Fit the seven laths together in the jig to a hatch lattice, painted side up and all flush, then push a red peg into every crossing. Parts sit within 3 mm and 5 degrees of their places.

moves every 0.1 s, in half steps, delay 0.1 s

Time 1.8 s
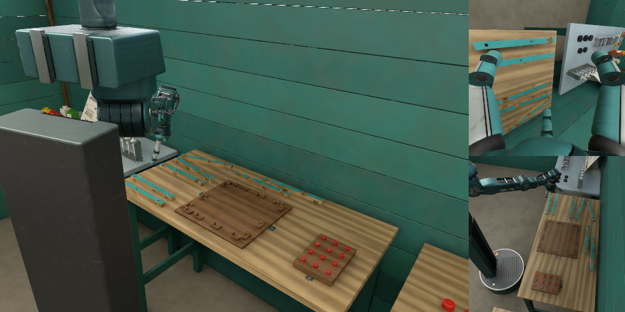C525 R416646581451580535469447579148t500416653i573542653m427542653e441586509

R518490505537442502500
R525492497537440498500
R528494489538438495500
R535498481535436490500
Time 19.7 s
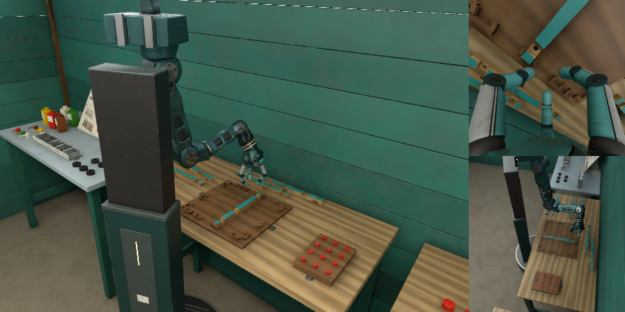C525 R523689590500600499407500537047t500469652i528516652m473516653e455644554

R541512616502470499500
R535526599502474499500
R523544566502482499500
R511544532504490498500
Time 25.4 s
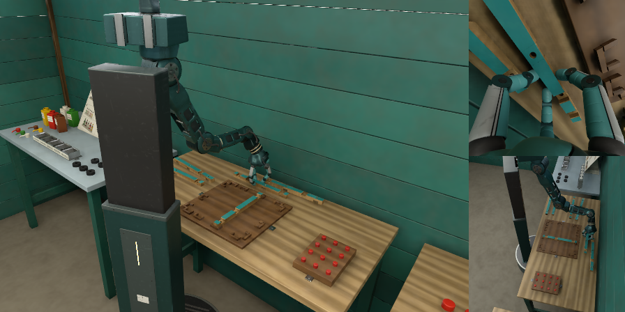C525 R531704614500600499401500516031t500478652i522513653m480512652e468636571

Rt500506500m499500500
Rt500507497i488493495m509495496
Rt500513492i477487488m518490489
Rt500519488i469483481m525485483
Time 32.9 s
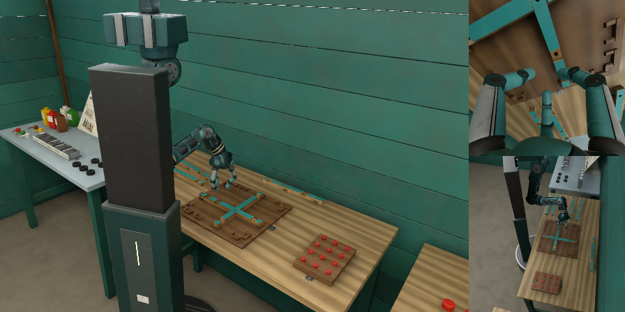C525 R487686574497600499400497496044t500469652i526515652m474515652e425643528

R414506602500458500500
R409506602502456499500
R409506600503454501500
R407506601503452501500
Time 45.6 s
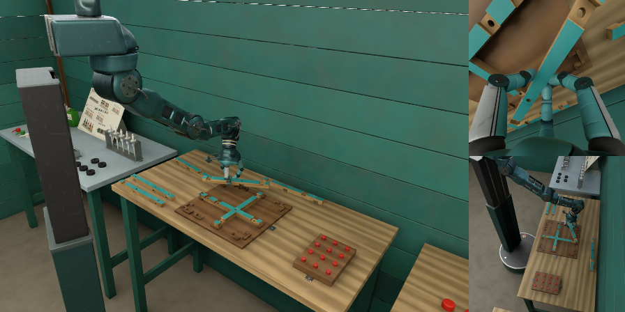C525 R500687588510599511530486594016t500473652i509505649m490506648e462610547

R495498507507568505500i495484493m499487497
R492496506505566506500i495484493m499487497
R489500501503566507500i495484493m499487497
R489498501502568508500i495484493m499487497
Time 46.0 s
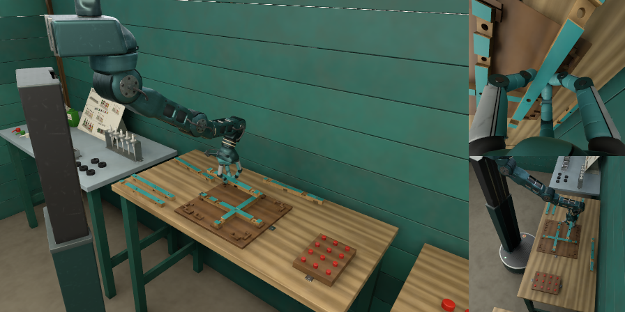C525 R498687590512599510572484567016t500473652i509505649m490506648e465608546

R488500497502568508500i495484493m499487497
R486500494502566508500i495484493m499487497
R484502490501566511500i495484493m499487497
R480502487499566512500i495484493m499487497
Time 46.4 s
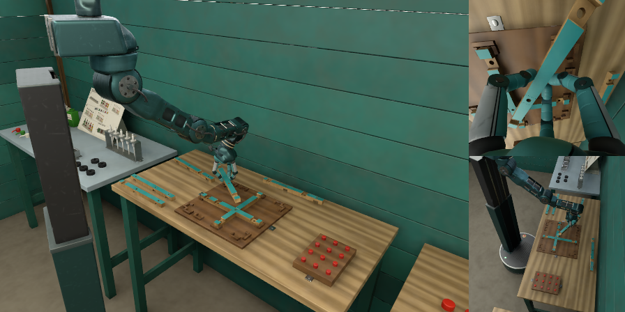C525 R496687589510599506596488524016t500473652i509505649m490506648e464614541

R479502484498564510500i495484493m499487497
R476504478497564508500i495484493m499487497
R474506475497566508500i495484493m499487497
R472508469498566510500i495484493m499487497
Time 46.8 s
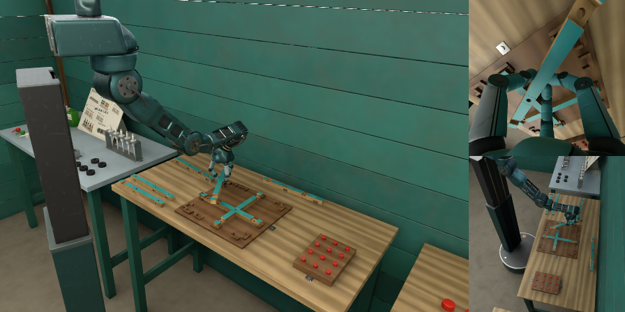C525 R491687586505600501597495477016t500473652i509505649m490506648e460623533

R474520470499558507500i495484493m499487497
R480538477498542505500i495484493m499487497
R489540487499524503500i495484493m499487497
R496522495i495484493m499487497
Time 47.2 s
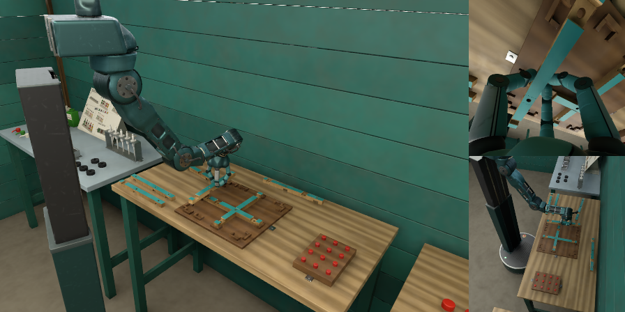C525 R486692580499600499580500440016t500473652i509505649m490506648e454632524

R499506498500502500500i495484493m499487497
Ri495484493m499487497
Ri495484493m499487497
R500500500i495484493m499487497
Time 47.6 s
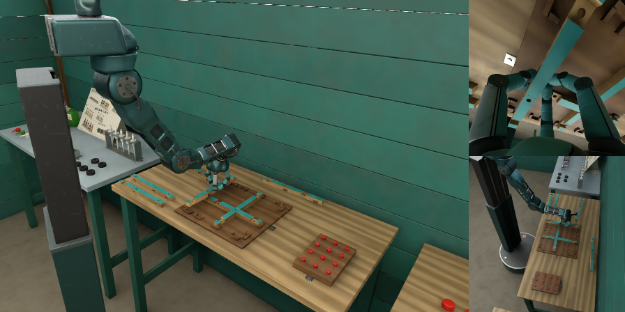C525 R485695579499600499577500436016t500473652i509505649m490506648e453633523

R501506502i495484493m499487497
R501510502i495484493m499487497
R503512501502500499500i495484493m499487497
R502510499i495484493m499487497
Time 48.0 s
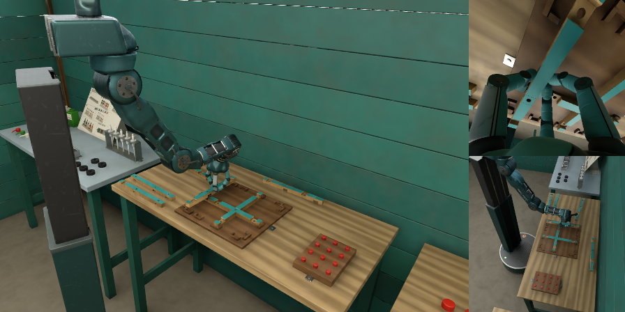C525 R485696580499600499577500437016t500473652i509505649m490506648e453633523

R499512498i495484493m499487497
R500512500i495484493m499487497
R500510500i495484493m499487497
R500510500i495484493m499487497
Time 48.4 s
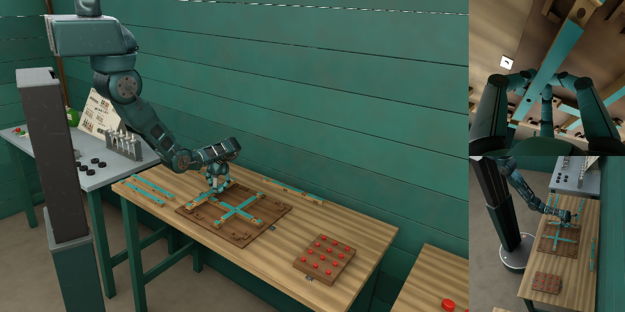C525 R485698580499600499577500436016t500473652i509505649m490506648e453633523

R500512500i495484493m499487497
R500512500i495484493m499487497
R500510500i495484493m499487497
R500508500i495484493m499487497
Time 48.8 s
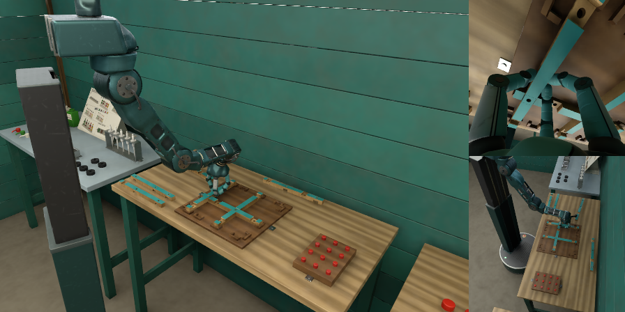C525 R485701580499600499577500436016t500473652i509505649m490506648e453632523

Ri495484493m499487497
R500504500i495484493m499487497
Ri495484493m499487497
Ri495484493m499487497
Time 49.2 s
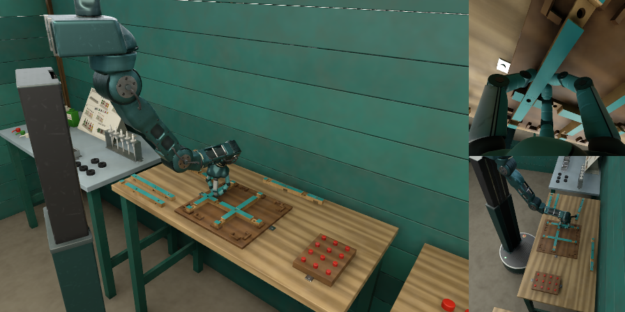C525 R485702580499600500577500436016t500473652i509505649m490506648e453632523

Rt500523489i494490495m501492498
R498504501t500509496i498495498m500496499
Rt500499500i501500500m499500500
R496504502t500499500i501501500m499501500
R495504503t500499500i502501500m498501500
R495502504t500499499i503501500m497502500
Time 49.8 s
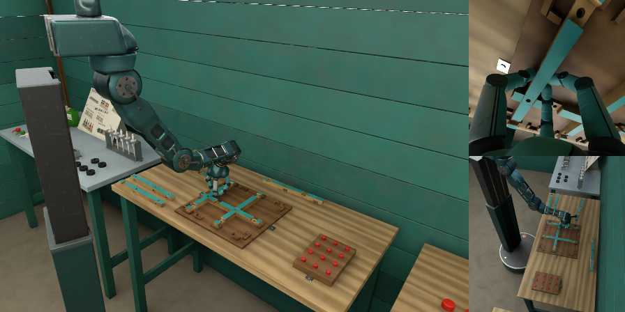C525 R485702580499600500577500436019t500470653i510506649m489506648e453632523

R495502504t500496500i507504501m493504501
Rt500494500i516509502m486508503
R496498502t500496500i518510503m484509504
R498480501t500499500m486508503
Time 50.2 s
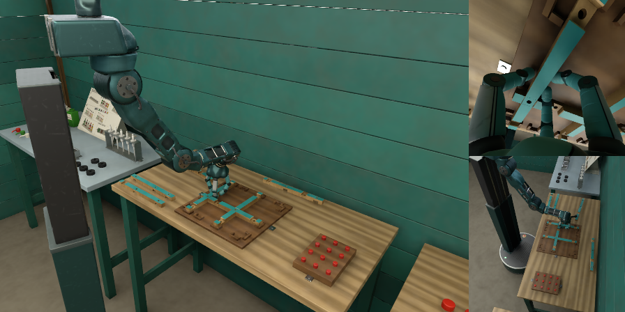C525 R485702580499600499577500436037t500466652i520512650m480511650e453632524

R496460497t500503500i505503501m489506503
R497440493i500500501m497502501
R493430486i498499500m502499500
R481444465t500501500m504498500
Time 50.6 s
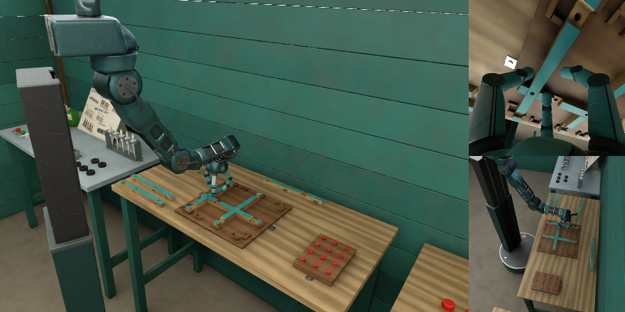C525 R484692580499600500577500437050t500468652i529516652m469518653e451634521

R469470446
R475490457
hold
R499500498
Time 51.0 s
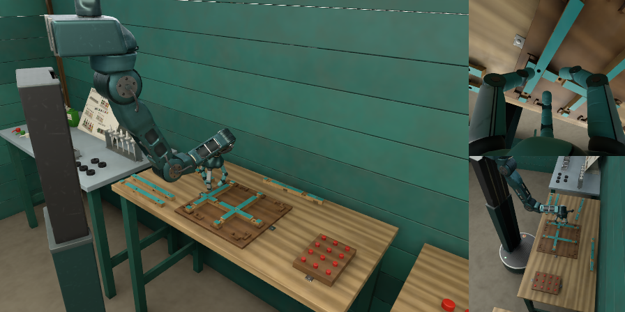C525 R479687572500600500577500436047t500468652i527516652m472516653e446638515

hold
hold
B508500502
B522500505
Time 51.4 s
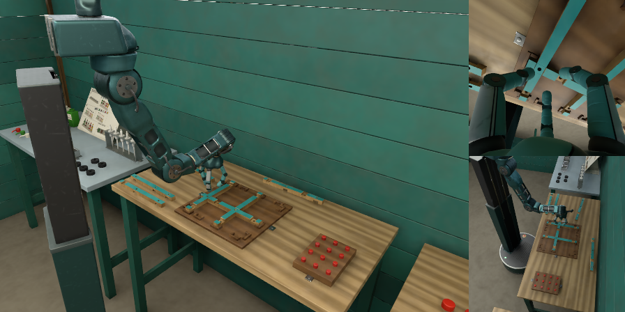C525 R479687572499600499577500436047t500468652i527516652m473516653e447638516

B537500509
B549500511
B556501513
B556501514
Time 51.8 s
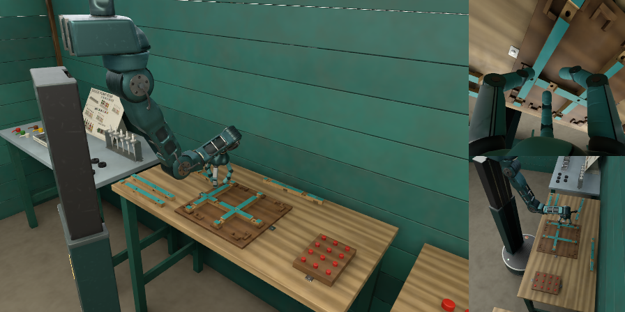C525 R488686580500600500579500438047t500468652i527516652m473516653e457638524

B549501512
B538500508
B522500504
B510500505
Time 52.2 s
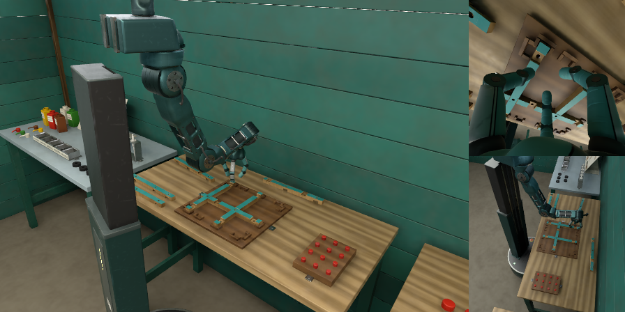C525 R503687595499600499581500441047t500468652i527516652m473516653e473638537

B513500517
B528501534
R503502505 B542502550
B551503560
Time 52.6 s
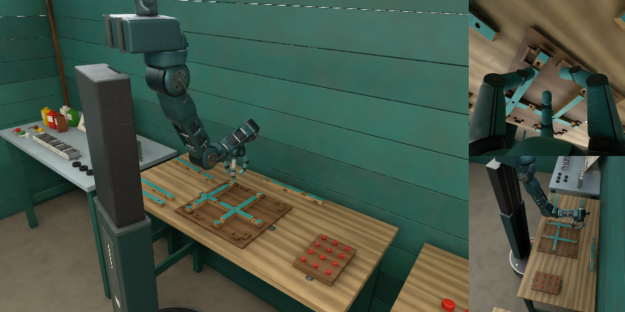C525 R502685601500600500584500445047t500469652i527516652m473516653e477638543

B555503563
B553503559
B544502550
B531501536
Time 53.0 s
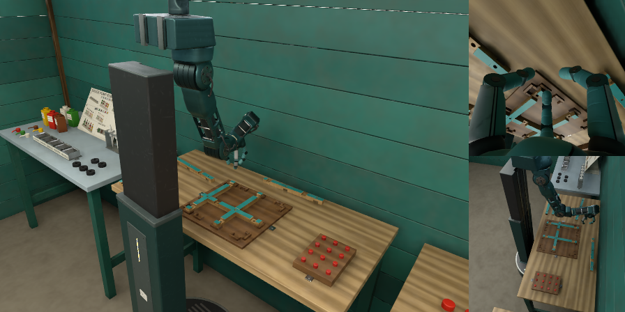C525 R502687631499600499593500463047t500468652i527516652m473516653e487638569

B514500517
R498496492
hold
hold
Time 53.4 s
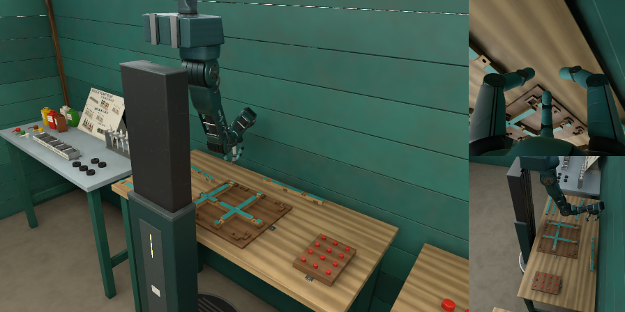C525 R500687637499600499595500467047t500469652i527516652m473516653e488638573

hold
hold
hold
hold
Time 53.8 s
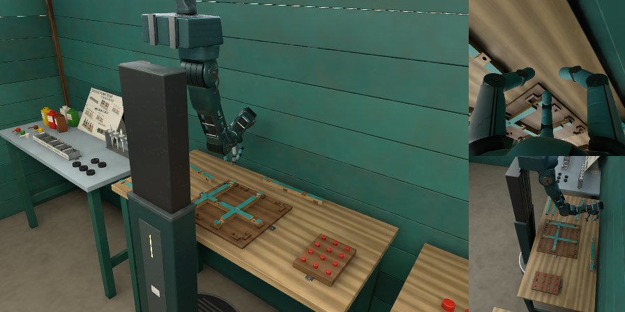C525 R499687636500600499594500467047t500469652i527516652m473516653e488638572

hold
R516496501513488496500
R536496505526476490500
R554498505532466482500
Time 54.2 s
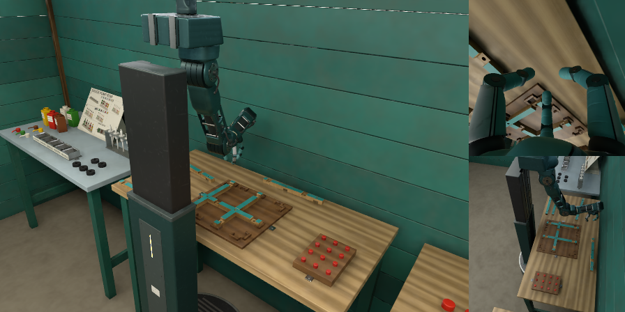C525 R501686637501600503595500470046t500469652i527516652m473516653e488638572

R562498503532460475500
R567496501531458472500
R567496496526458467500
R570496493520458464500
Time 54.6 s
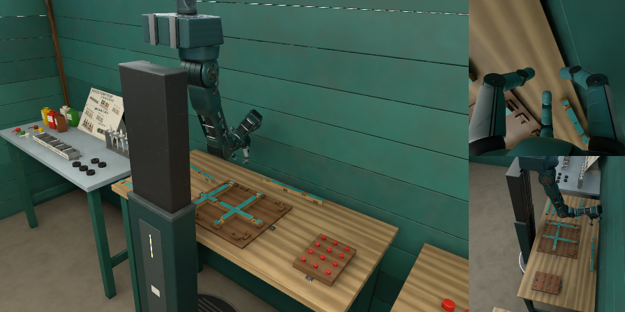C525 R515685638514594530599486500046t500469652i527516652m473516653e489640566

R573496489514458460500
R574498484506456457500
R575498477500456455500
R575498468492456455500
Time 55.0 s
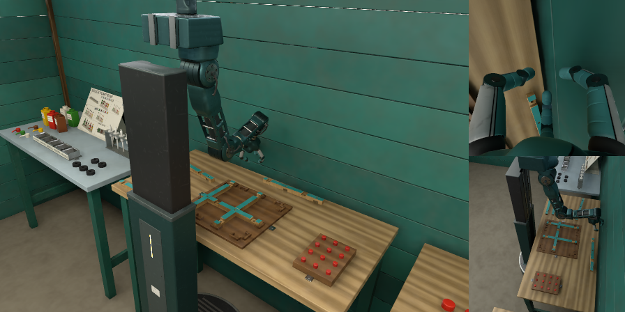C525 R529685636526586544589461524046t500469652i527516652m473516653e490641564

R576498461484456454500
R576498454476454456500
R571498450469454459500
R567500445464456466500
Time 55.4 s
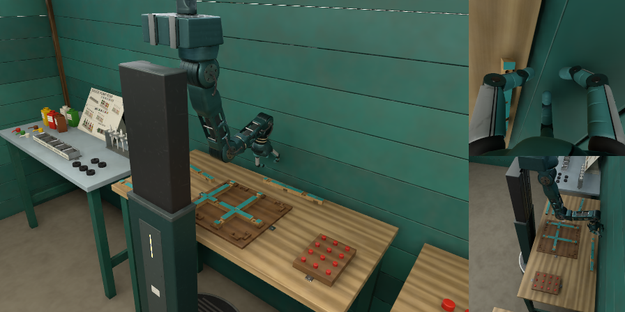C525 R548684627538580546555440558046t500469652i527516652m473516653e492641562

R561502442460456473500
R553504439457454481500
R546504440455454489500
R540504441452454497500
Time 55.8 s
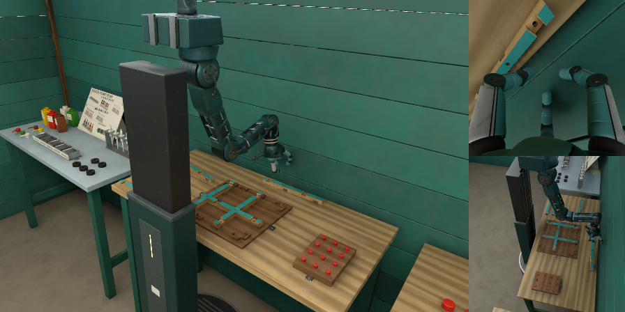C525 R559685616539584538524451584046t500469652i527516652m473516653e495640563

R535506445453454505500
R534508450456454515500
R533512453458454523500
R534520459462452527500
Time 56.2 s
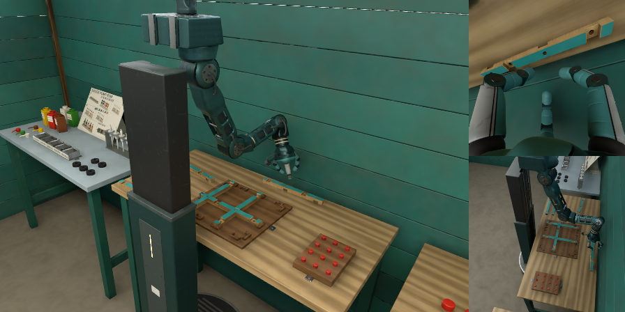C525 R566686603526595520493482598046t500469652i527516652m473516653e501637566

R533532466468454531500
R525544479478466524500
R513548489489480514500
R503532496
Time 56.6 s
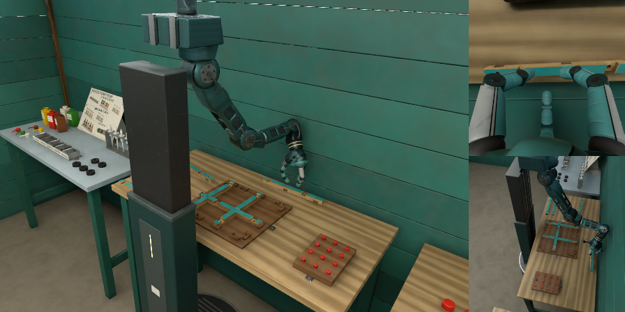C525 R572693595502600502464499593046t500469652i527516652m473516653e512630571

R499512498
hold
R500500500500500500500
hold
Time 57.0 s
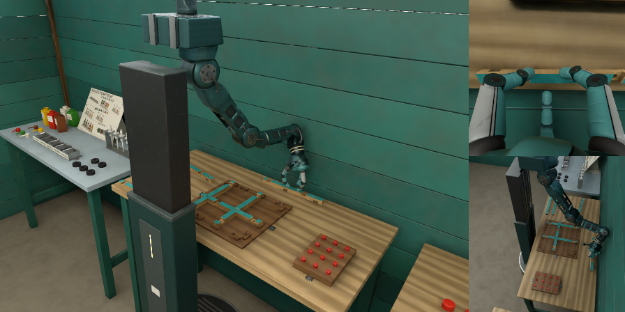C525 R572697594500600500461500592046t500469652i527516652m473516653e514628572

hold
R499518503t500502500i498499500m503498500
R500534504t500504500i496498500m505497500
R499536503t500504500
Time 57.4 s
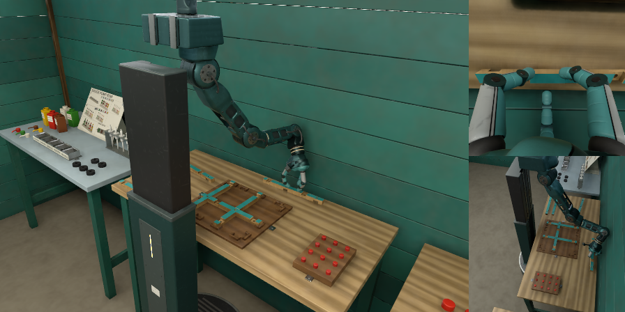C525 R573699595500600500461500592046t500469652i527516652m473516653e514628572

R499526503t500504500i496498500m505497500
Rt500504500i496498500m505497500
R500504500t500504500m505497500
Rt500505500i496498500m505497499
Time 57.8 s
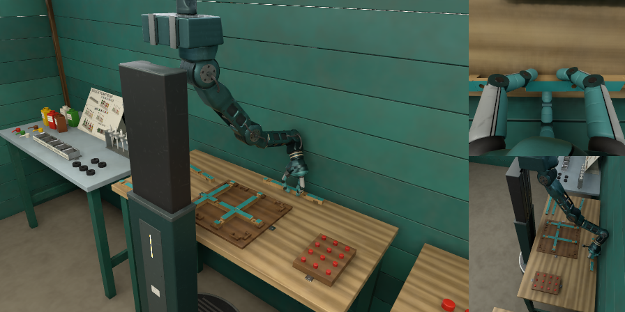C525 R573704595500600500461500592035t500474652i523513652m479512653e516626574

Rt500499500i496498500m500500499
Ri496498500
Ri496497500
Ri495497500
Ri495497500
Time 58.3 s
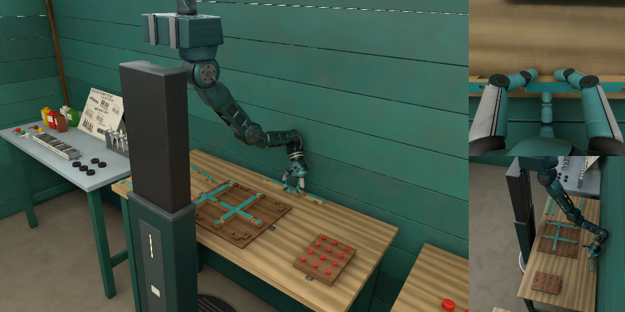C525 R572705595500600500461500592032t500474652i519511653m478513653e516626573

Rt500501500i498499499
Rt500509497i489494494m511493495
Rt500517493i480488487m521488489
Rt500520490i474485482m528484483
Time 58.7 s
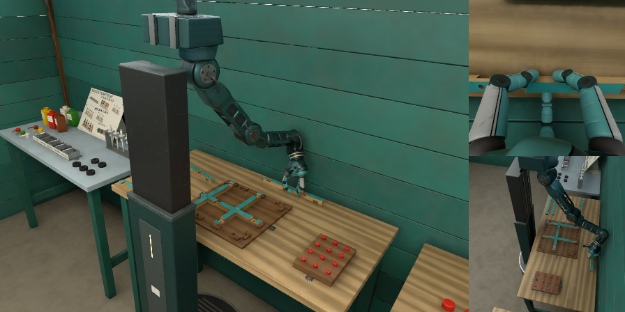C525 R572705595500600500461500592024t500480650i514508651m479512652e516626573

Ri477487484m527484484
Rt500511495i479488486
R500488500t500508496
R500468500
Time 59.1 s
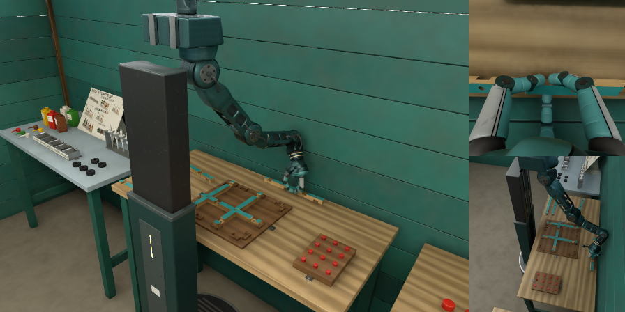C525 R573704595500600500461500592017t500488647i510506649m477513653e516626573

R510452488499504498500
R524446466499510498500
R539450439501520497500
R552454415503534496500
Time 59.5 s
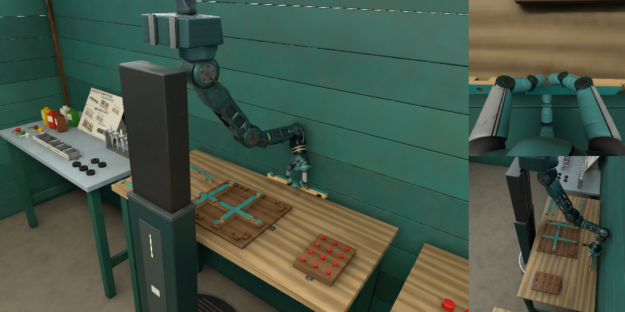C525 R577693589501600500468500595016t500489647i509505649m477514653e516628569

R557464399502548495500
R556478391502556495500
R549490390501562493500
R541496396500566491500
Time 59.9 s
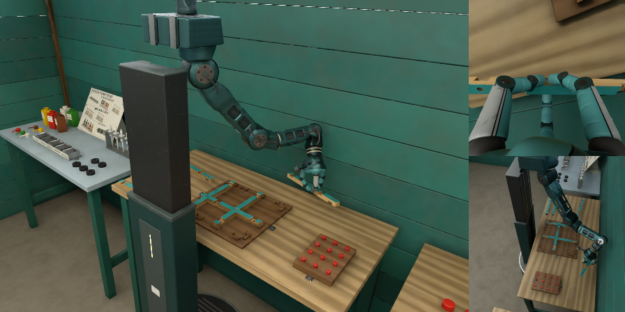C525 R588688569505600501501499600016t500489647i509505649m477514653e523626563

R533498408500568491500
R528498420502568490500
R525496432502566490500
R520496446502566490500
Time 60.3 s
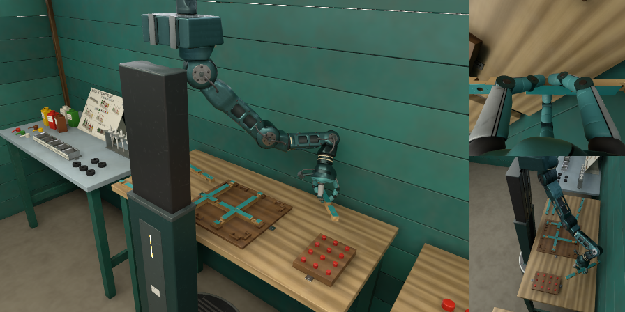C525 R595688548512599497554496584016t500489647i509505649m477514653e534619552

R517496461504566489500
R514494473506566490500
R512494483507566492500
R510492493508568494500
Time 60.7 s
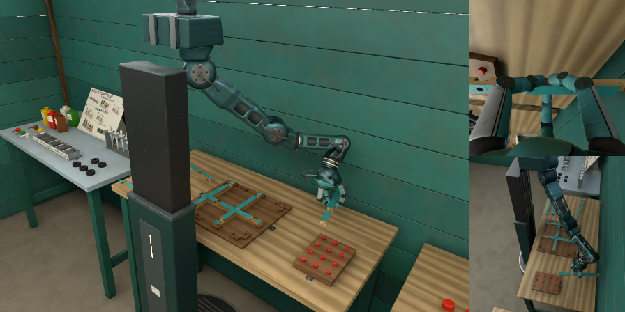C525 R598687542517598494583489554016t500489647i509505649m477514653e539614548

R507492505508568494500
R505492515508568494500
R501494526509566496500
R499494534510564497500
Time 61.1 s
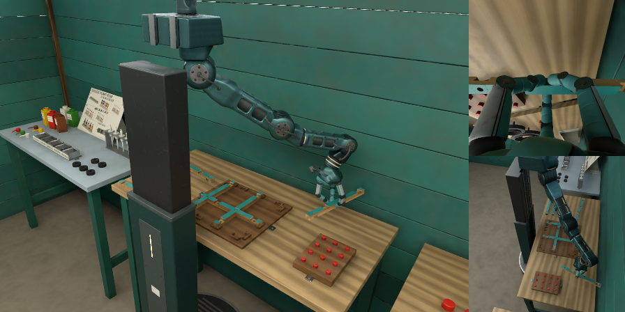C525 R600686544518598491598483507016t500489647i509505649m477514653e543608546

R493496541509562500500
R490498547509560500500
R482500553509558500500
R475502559508556503500
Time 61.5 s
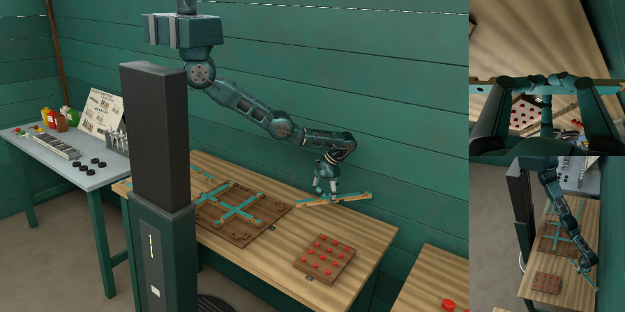C525 R598685553514599490591484462016t500489647i509505649m477514653e543608546

R465504561506552504500
R455506564506548504500
R436508565507544505500
R420508564507542505500
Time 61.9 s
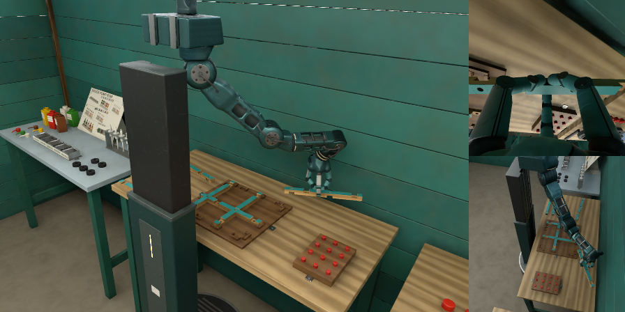C525 R590686566507599491571488431016t500489647i509505649m477514653e535618549

R402510559505536506500
R390508553505530506500
R383506543506524504500
R379506534505518502500
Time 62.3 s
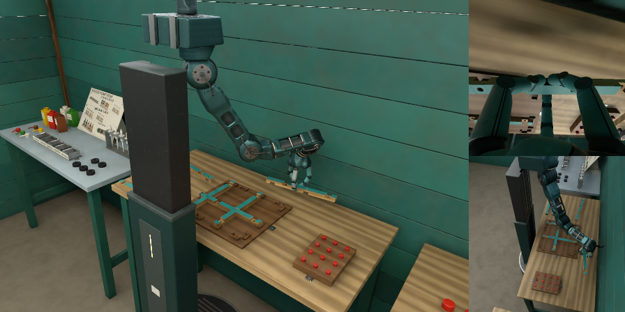C525 R565688580501600494550494414016t500489647i509505649m477514653e510636551

R377504526505514502500
R376502520505512502500
R376504516505510502500
R375508512504508500500
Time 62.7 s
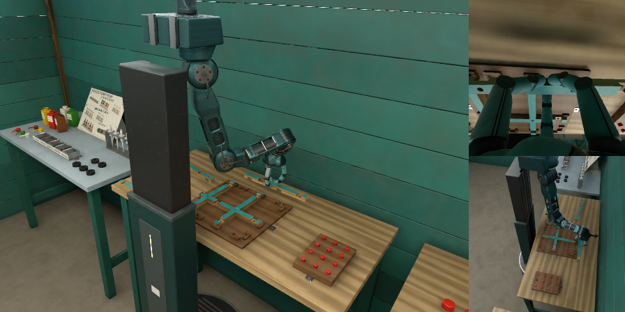C525 R542688584500600497543498410016t500489647i509505649m477514653e492643548

R393518508504506500500
R424534504
R458534500
R485518501
